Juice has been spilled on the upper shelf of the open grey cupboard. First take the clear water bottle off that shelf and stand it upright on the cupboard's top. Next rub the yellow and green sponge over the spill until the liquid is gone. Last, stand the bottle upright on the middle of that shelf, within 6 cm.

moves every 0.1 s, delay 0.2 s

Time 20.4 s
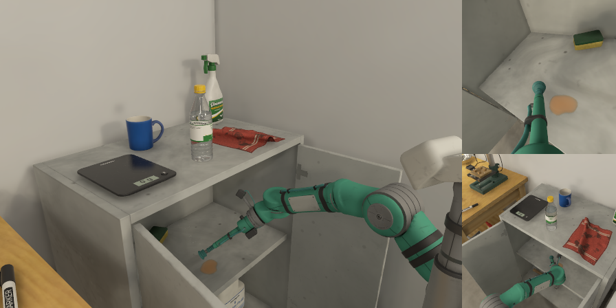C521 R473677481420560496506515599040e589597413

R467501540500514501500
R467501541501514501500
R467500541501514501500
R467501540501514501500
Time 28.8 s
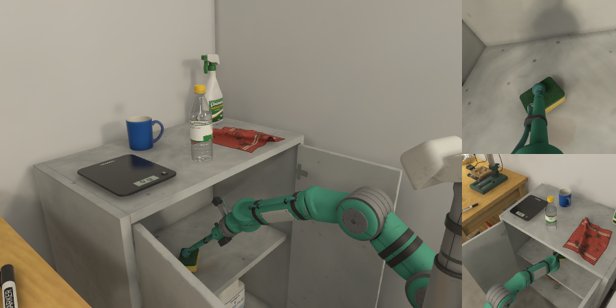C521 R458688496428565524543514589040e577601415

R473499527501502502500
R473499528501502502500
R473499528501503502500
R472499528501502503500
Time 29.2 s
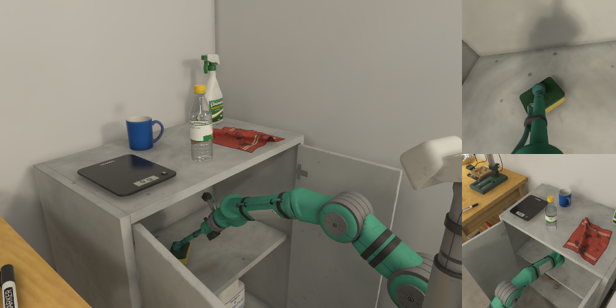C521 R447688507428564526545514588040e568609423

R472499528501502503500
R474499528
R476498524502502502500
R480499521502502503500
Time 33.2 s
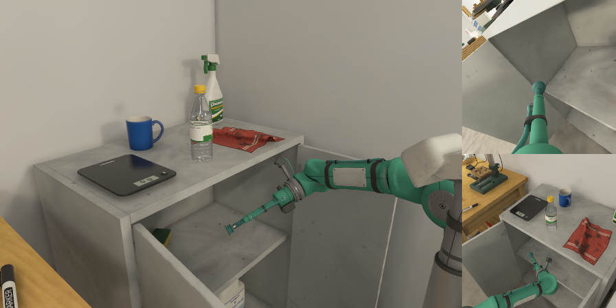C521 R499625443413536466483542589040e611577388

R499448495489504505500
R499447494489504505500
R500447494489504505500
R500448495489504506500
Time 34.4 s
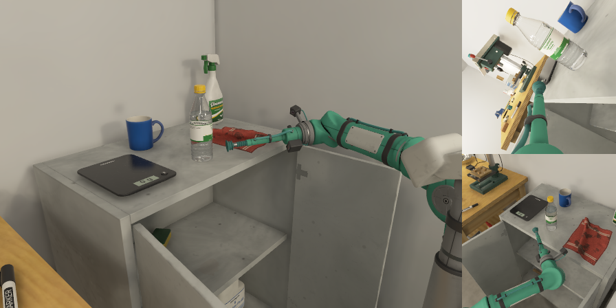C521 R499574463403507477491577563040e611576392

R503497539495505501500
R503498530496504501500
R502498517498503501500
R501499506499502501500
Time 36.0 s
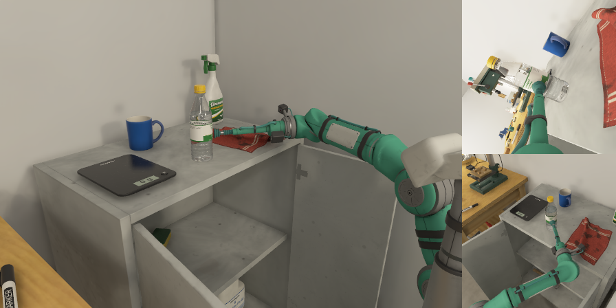C521 R488573480401503485494583556000e604580405

hold
hold
hold
hold
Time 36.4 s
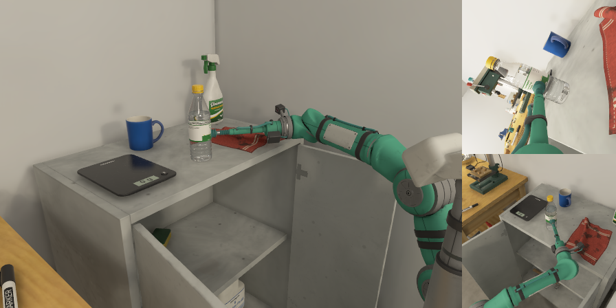C521 R487573480401503485494582556000e604580405

R498500499
R497500499
hold
hold
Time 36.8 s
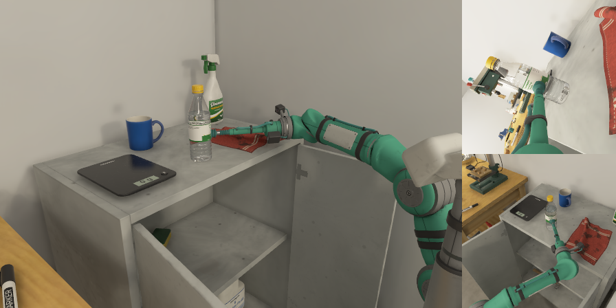C521 R487573480401503485494582556000e604580405

hold
R499492499
R501484496
R507479485501497501500
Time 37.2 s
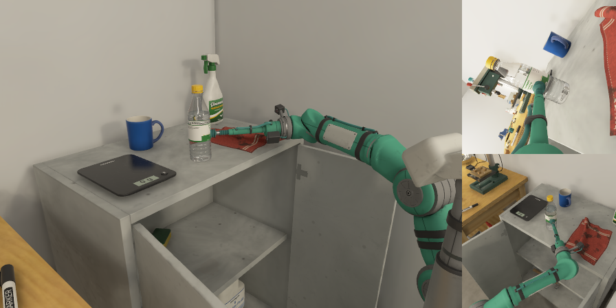C521 R486573480401504485495583556000e604580406

R513483474500494501500
R518489464500492500500
R521494457500490500500
R523496454500489500500
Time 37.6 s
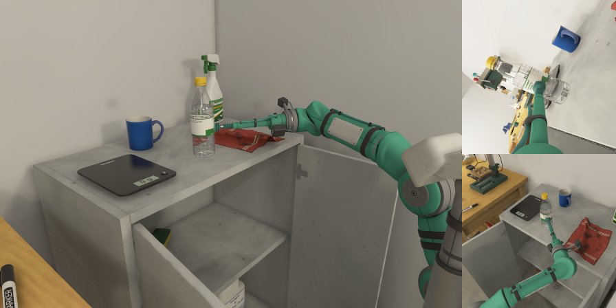C521 R492566470403504478490582556000e606578401

R523498454500488500500
R523500453500488500500
R521505455500489500500
R517520465500491500500
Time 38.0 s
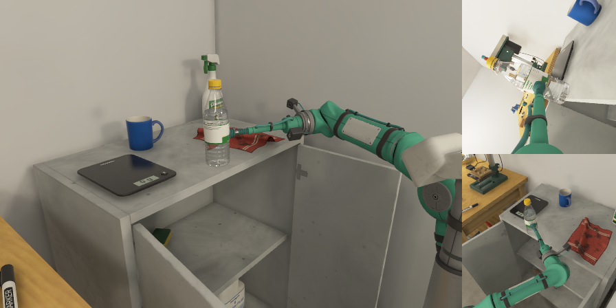C521 R503566450407503462481582554000e611575391

R511537477500494500500
R505547488
R501550496500498500500
R499551500
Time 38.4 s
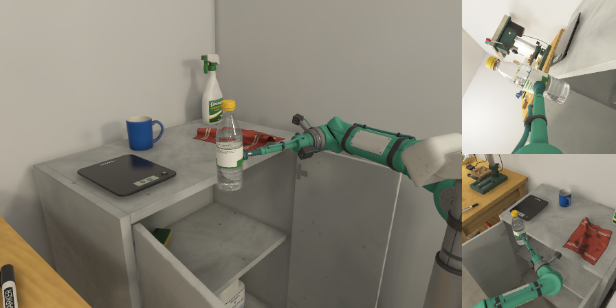C521 R508580439411503455476582552000e614575385

R499552500
R500552499
R500551499
R499551499
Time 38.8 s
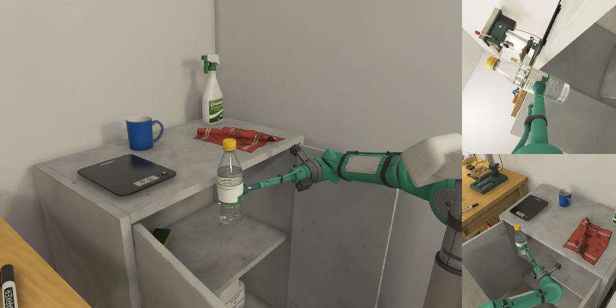C521 R508604439411503454475582552000e613577389

R499551500
R500550500
R500550499
R499551500
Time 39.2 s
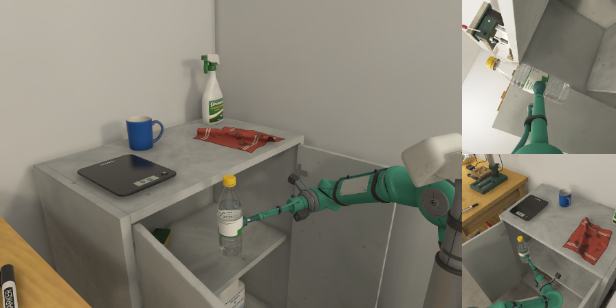C521 R508627439411503454476582552000e609580396

R499551501500501499500
R495549507500503499500
R490544516500506500500
R483535526500509500500
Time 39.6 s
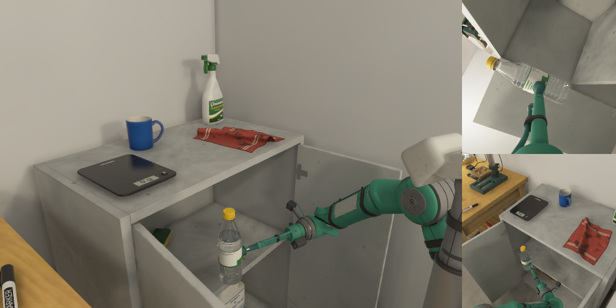C521 R507650440410504456477582552000e605586407

R478524535500513500500
R475515540500515500500
R473508543500516500500
R473505544500517500500
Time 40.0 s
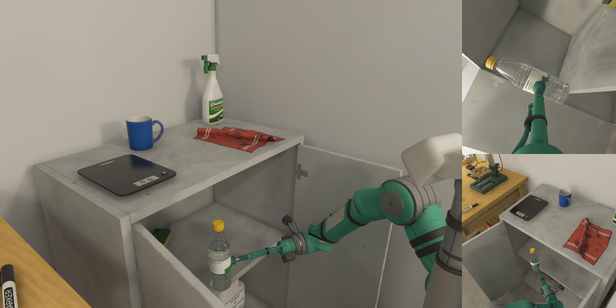C521 R498663455404503472486582556000e600592415

R473504544499517500500
R473503544499516500500
R472503544500516500500
R472502544501517501500
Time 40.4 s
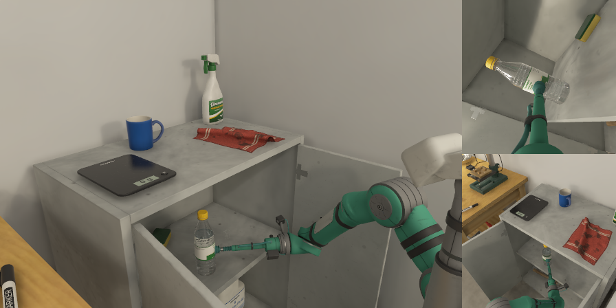C521 R485667474400504496501582557000e594595418

R473503543500517501500
R475503542500516501500
R477504538500514500500
R482509529500511500500
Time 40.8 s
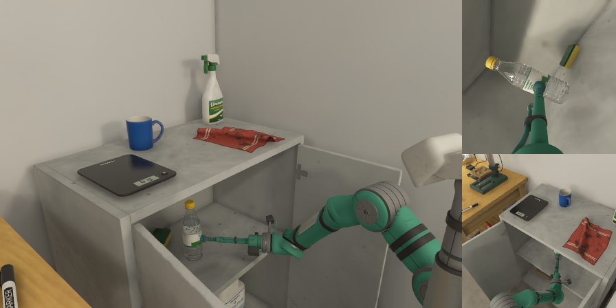C521 R473670494402503520514582555000e587600421

R488513518500507501500
R494513509500504501500
R498509503
R500503500
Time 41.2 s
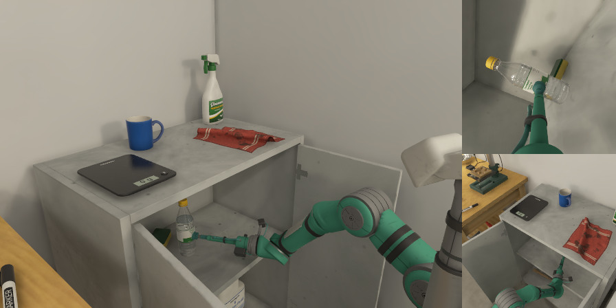C521 R467677503405504532521582553000e581606424

R500501500500500501530
hold
hold
hold
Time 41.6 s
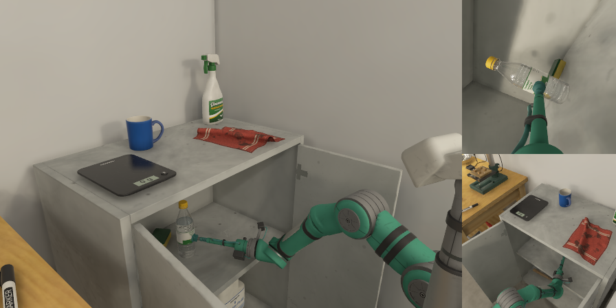C521 R467677503405503532520582553000e580607425

hold
hold
hold
hold
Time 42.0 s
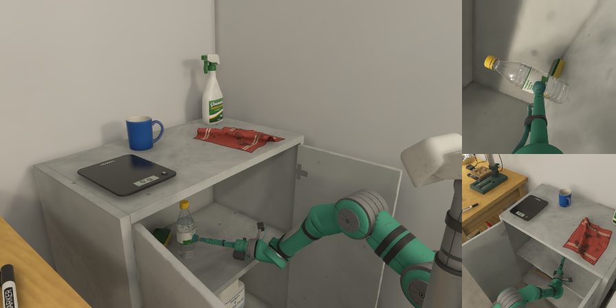C521 R467678503405503532521582553040e580607425

hold
hold
R501498500
R502497500
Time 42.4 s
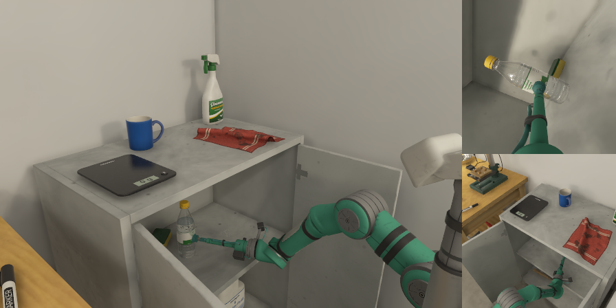C521 R467678503405503532521582553040e580607425

hold
hold
R500499500
R502499499
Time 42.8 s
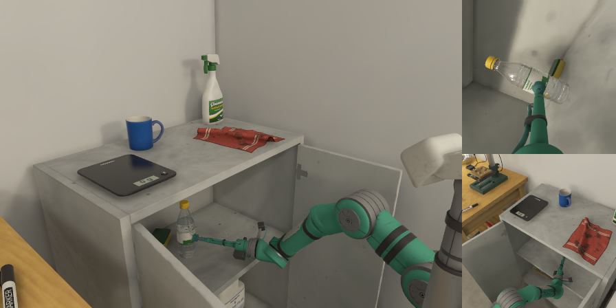C521 R468677503405503532521582553040e581606425

R510499496
R520497493500500499500
R527493491499500496500
R531491489497500492500
